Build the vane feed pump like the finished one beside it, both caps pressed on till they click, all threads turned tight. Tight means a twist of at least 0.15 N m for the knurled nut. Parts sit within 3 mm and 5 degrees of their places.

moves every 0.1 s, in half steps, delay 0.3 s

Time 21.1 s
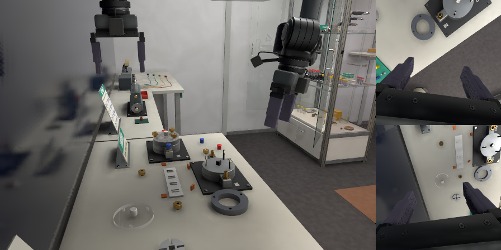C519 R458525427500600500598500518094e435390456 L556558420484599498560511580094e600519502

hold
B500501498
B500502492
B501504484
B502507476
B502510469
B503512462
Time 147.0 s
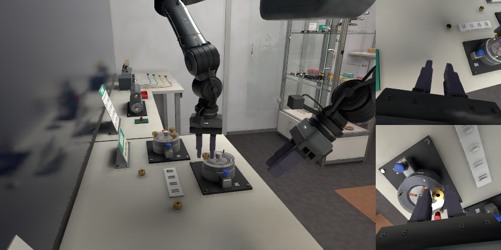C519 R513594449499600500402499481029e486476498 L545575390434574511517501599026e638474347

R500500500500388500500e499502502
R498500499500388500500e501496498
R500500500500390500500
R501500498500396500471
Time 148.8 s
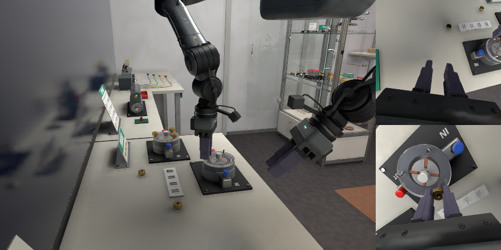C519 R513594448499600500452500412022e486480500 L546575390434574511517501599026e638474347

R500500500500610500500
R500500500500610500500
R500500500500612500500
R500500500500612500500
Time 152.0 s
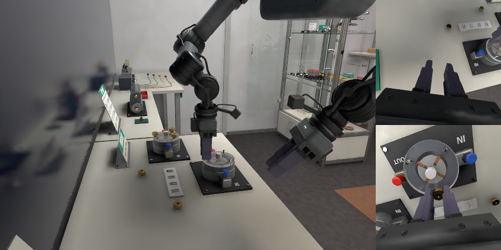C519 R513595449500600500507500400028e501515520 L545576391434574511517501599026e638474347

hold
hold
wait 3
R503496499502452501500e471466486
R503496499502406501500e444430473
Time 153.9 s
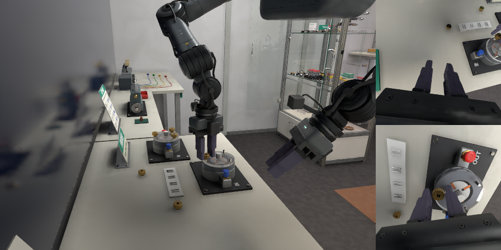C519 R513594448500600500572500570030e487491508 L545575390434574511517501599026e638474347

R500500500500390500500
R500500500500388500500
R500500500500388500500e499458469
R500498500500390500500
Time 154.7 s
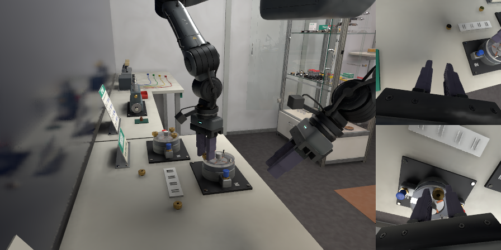C519 R513594448500600500415500553030e486477498 L545575390434574511517501599026e638474347

R499498497500390500500e500506504
R500500500500390500500e499500502
R502502501500388500500e500500500
R500500500500388500500e500500500
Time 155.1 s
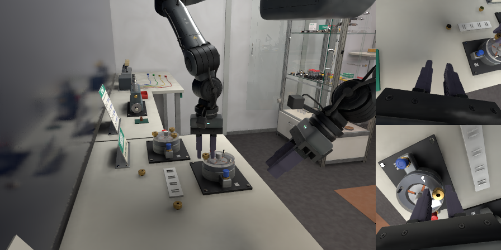C519 R513594448500600500404500472030e486477498 L545575390434574511517501599026e638474347

R500500500500390500500e499500502
R500500500500390500500e499494497
R500500500501388498500
R500498500500396500470
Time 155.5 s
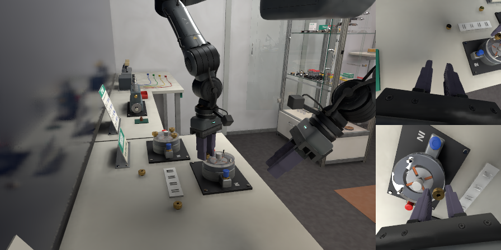C519 R513595449499600500449500414030e486477498 L545575390434574511517501599026e638474347

R500498500500436500500
R500500500
R498500499500498500500
hold
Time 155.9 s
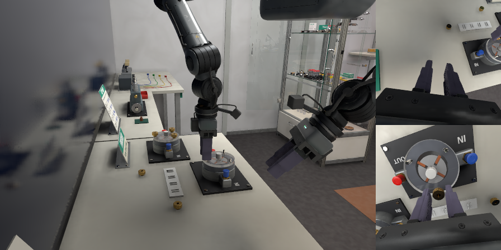C519 R513594449500600500517500402030e487472494 L545575390434574511517501599026e638474347

R499500502500500500500
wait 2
R500500500500546500500
R500500500500594500500
R500500500500610500500
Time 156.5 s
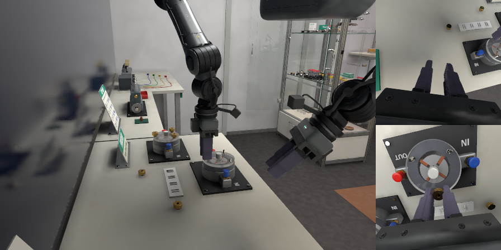C519 R513594448500600500518500402021e487471494 L545575390434574511517501599026e638474347

R499500502500610500500
R499500502500608500500
R499500502500608500500
R500500500500610500500
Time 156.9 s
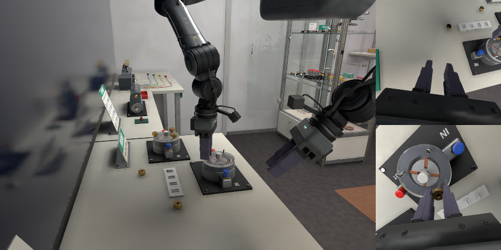C519 R513594448500600500444500417021e485479500 L546575390434574511517501599026e638474347

R500500500500610500500
R499500502500610500500
R499500502500610500500
R499500502500608500500
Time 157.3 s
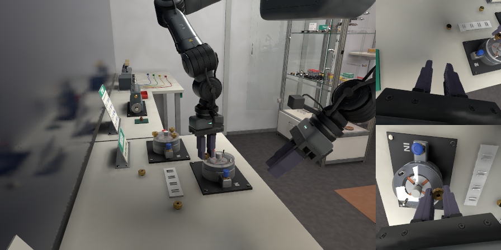C519 R513594448500600500401500486021e486488506 L546575390434574511517501599026e638474347

R500500500500608500500
R500500500500610500500
R500500500500610500500
R500500500500610500500
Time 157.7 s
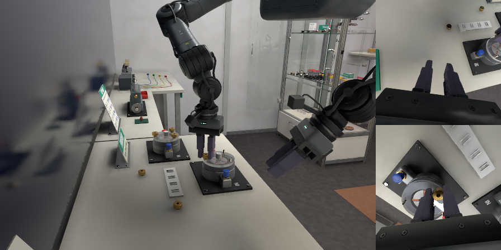C519 R513595448500600500417500556021e488496511 L546575390434574511517501599026e638474347

R500500500500610500500e505512507
R500500500500610500500e502502501
R500500500500610500500e500500500
R500500500500610500500e503504504
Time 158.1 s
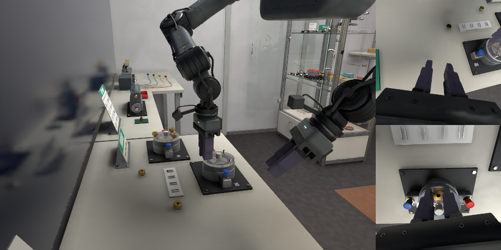C519 R513595449500600500487500599021e491501514 L546575391434574511517501599026e638474347

R500500500500608500500e502504501
R500500500500608500500e500500500
R500502500500610500500e502502501
R500502500500610500500e500498500
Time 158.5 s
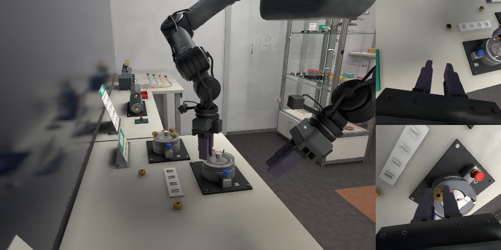C519 R513595449500600500565500576021e491502514 L545575390434574511517501599026e638474347

R500502500500610500500e500500500
R500502500500610500500e499502502
R500502500500610500500e500500500
R500502500500610500500e501504503
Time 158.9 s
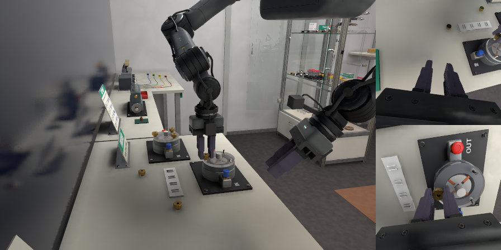C519 R513595449500600500600500503021e491501514 L545575390434574511517501599026e638474347

R500502500500610500500
R500502500500610500500
R498502499500602500500e526538519
R498502499500564500500
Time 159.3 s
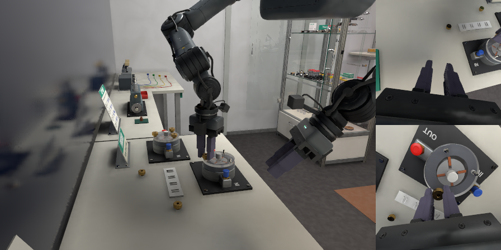C519 R513595449500600500569500428021e492503515 L545576391434574511517501599026e638475347

R499502502498524499500
R500502500498506499500
R500502500500502500500
hold
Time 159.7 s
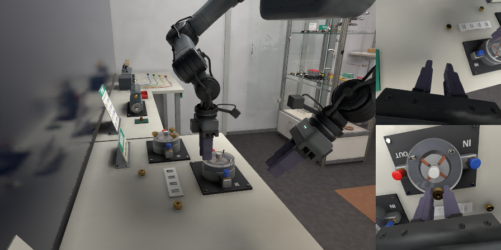C519 R513595449500600500517500401022e495508517 L545575390434574511517501599026e638474347

R500502500500502500500e507510503
R501500498500510500500e528534511
R500502500500516500500e541548515
R500502500498512499500
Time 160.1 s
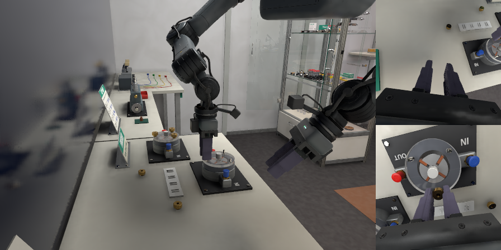C519 R513595449500600500516500401022e496509518 L545576391434574511517501599026e638474347

hold
hold
R500504500500500500510
R500504500500500500508
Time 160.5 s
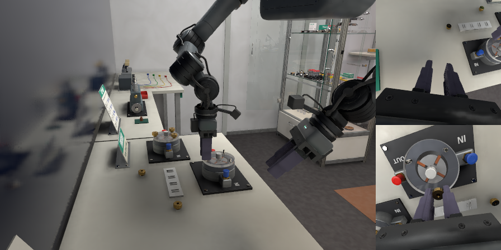C519 R513595449500600499508499400022e501515520 L546575391434574511517501599026e638474347

hold
hold
R500502500
hold
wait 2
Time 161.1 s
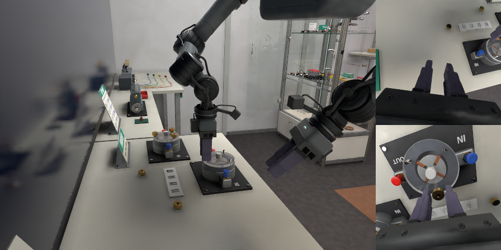C519 R513595449500600499508499400030e501516520 L545576391434574511517501599026e638474347

hold
R500492500500486500500
R500486500500468500500e477474491
R501476498500442500500e453444482
R496470498500422500510e440422473
R483470503500414500500e438406472
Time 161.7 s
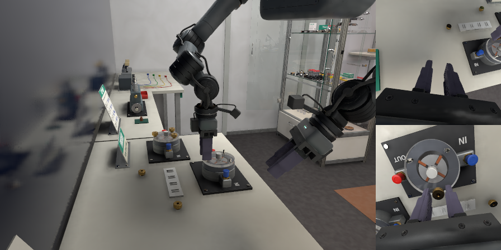C519 R513594449500600499520499402030e499513519 L546575391434574511517501599026e638474347

R468474507500412500500e448410479
R455488505500410500500e468436489
R454502504500406500500e480458495
R456508503500404500500
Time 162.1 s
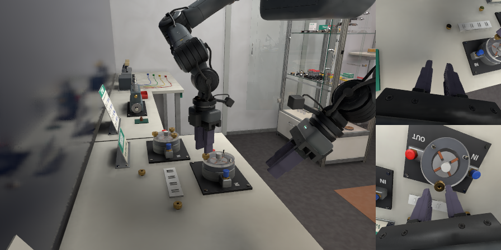C519 R509587449500600499574500433038e486494514 L545575390434574511517501599026e638474347

R454512503500404500500
R454514503500404500500
R456516503500402500500
R456516503500402500500
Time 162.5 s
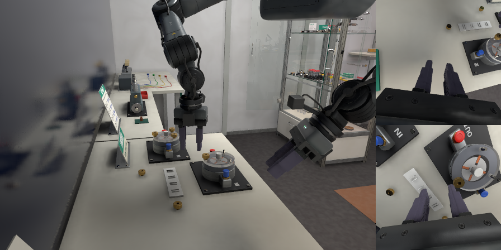C519 R498589450500600500600500508040e483486513 L545575391434574511517501599026e638474347

R456518503500404500500
R456518503499404502500
R456518503499402502500
R456518503500402500500
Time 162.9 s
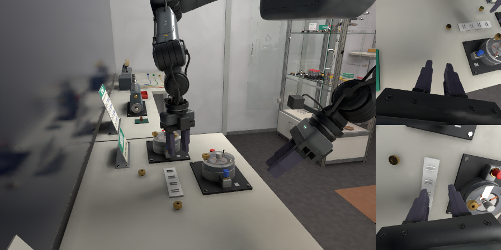C519 R489592451501600500575499567040e482482511 L545575391434574511517501599026e638474347

R456516503500404500500e502490486
R456518503500404500500e504500491
R456518503498404499500e504500487
R456518503498404499500e506506492
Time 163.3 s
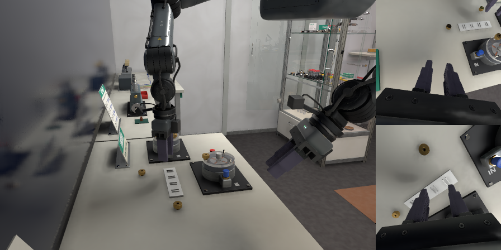C519 R479596451500600500510500600040e482478507 L545575390434574511517501599026e638474347

R454516503499404502500e508514493
R458516504499406502500e508518493
R461514503500414500500e510518494
R467510504500438500500e509514491
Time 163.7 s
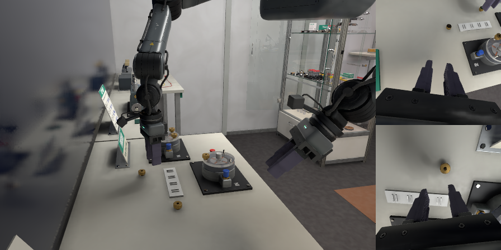C519 R468601452500600500434500575040e483480505 L545575391434574511517501599026e638474347

R477506502500462500500e507510495
R489504499500482500500
hold
hold
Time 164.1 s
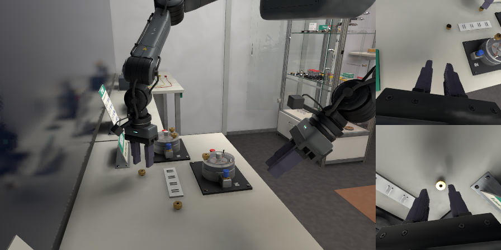C519 R462603453501600500409500542040e485483503 L545575390434574511517501599026e638474347

hold
R497518501
R497534501499502502500
R500538500
R500530500e521534492
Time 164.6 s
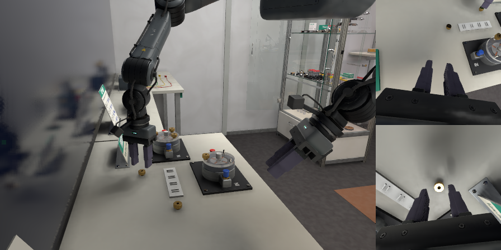C519 R461603453500600500409500541040e486485502 L545575391434574511517501599026e638474347

R500518500e513524500
hold
hold
R498498499500500500460
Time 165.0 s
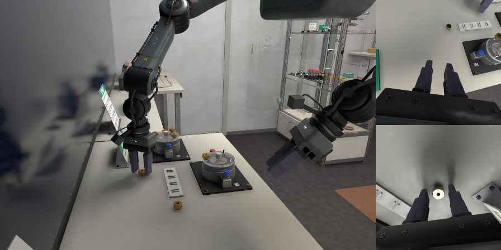C519 R461611453500600500409500542040e490491501 L545575390434574511517501599026e638474347

hold
R500500500
hold
hold
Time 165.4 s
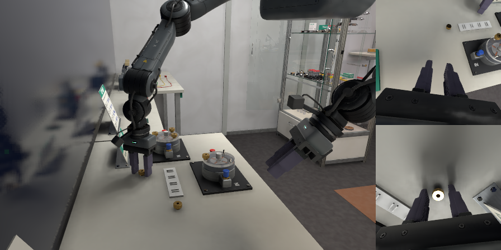C519 R461611453500600500409500542040e490491501 L545575391434574511517501599026e638474347

hold
hold
hold
hold
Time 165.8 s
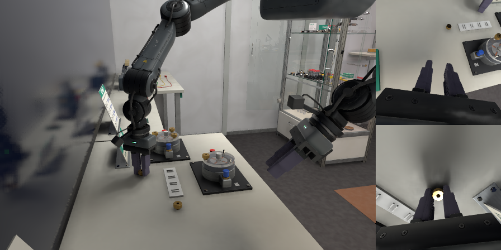C519 R461611453500600500409500542021e490491501 L545575391434574511517501599026e638474347

hold
R500486500
R506470501500496500500
R528454502500470500500
R557444505500442500500
R579444511501424498500
R593450514501414498500e475460534
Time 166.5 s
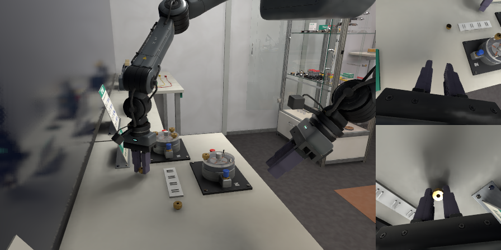C519 R464605453499600500406500533021e486485504 L545575391434574511517501599026e638474347

R601456511501410498500e484478530
R603462512501410498500e490476511
R604468510500408500500e496482500
R606474511500408500500e501482483
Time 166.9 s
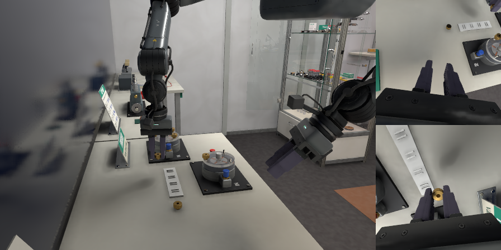C519 R481595455500600500402499479021e480475511 L545575390434574511517501599026e638474347

R608480511501410498500e507480468
R606488511501412498500
R601500511500416500500
R591508510500424500500
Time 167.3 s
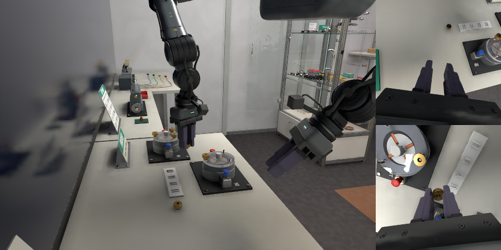C519 R504588457500600499439499421021e480470508 L546576391434574511517500599026e638474347

R565512507501450498500
R539512506501474498500
R517508501500490500500
hold
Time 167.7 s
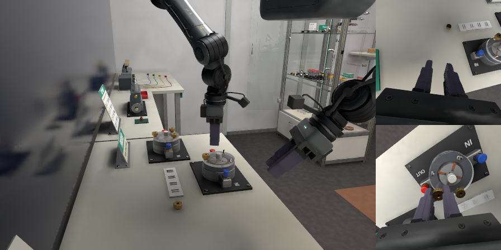C519 R526588460500600500498500400021e484470498 L546575390434574511517501599026e638474347

hold
hold
hold
R500500500500472500500
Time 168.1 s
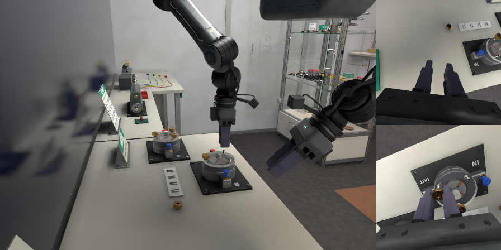C519 R528589460500600500502500400021e485471496 L545575391434574511517501599026e638474347

R500502500500444500500
R499502497500434500500
R499504497502438501500
R500510500502462501500
R502516501
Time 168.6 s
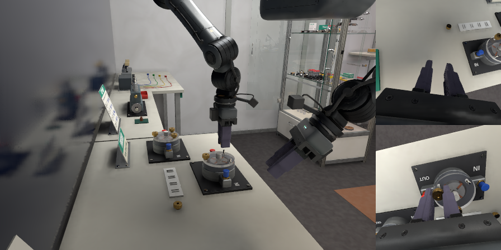C519 R528590460500600500529500404021e486468493 L545575391434574511517501599026e638474347

R500518500
R500516500
R500510500
hold
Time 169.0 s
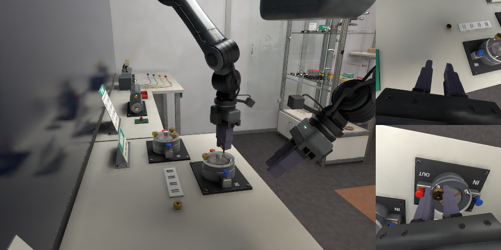C519 R528593460500600501551501414021e488469491 L545575391434574511517501599026e638474347

hold
R500502500500548500500
R500502500500596500500
R500502500500612500500
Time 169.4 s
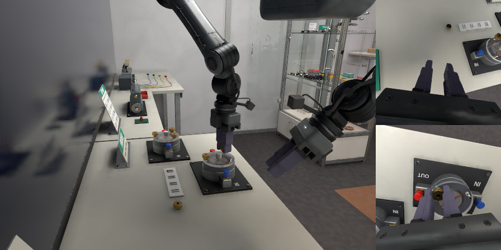C519 R528594460500600501550501414021e488470491 L545575390434574511517501599026e638474347

R500502500500614500500
R500502500500614500500
R498502499500614500500
R498502499500616500500
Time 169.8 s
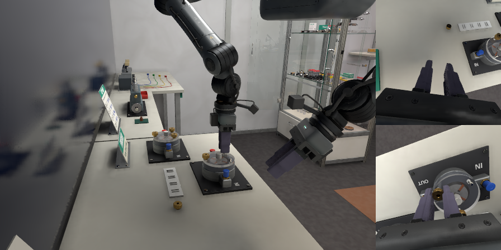C519 R528594460500600500475501403021e486478499 L545575391434574511517501599026e638474347

R498502499500616500500
R498502499500614500500
R498502499500614500500
R498502499500614500500
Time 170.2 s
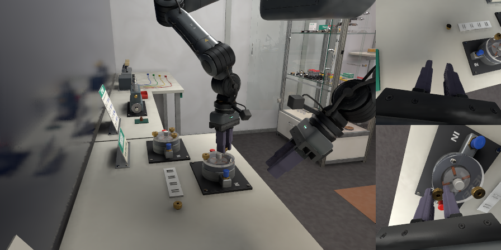C519 R528594460501600500415501447021e485487507 L546575391434574511517501599026e638474347

R498502499500616500500
R498502499500616500500
R498502499500614500500
R498502499500614500500e514528518
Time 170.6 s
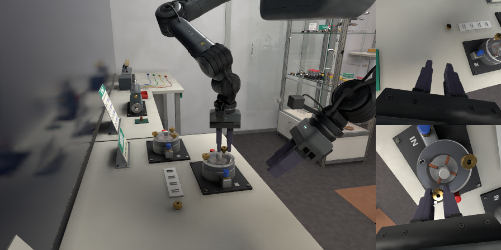C519 R528594460500600500405501530021e487495513 L546575391434574511517501599026e638474347

R498502499500616500500e510520511
R498502499500616500500e505510503
R498502499500614500500e500498496
R498502499500614500500e502500496
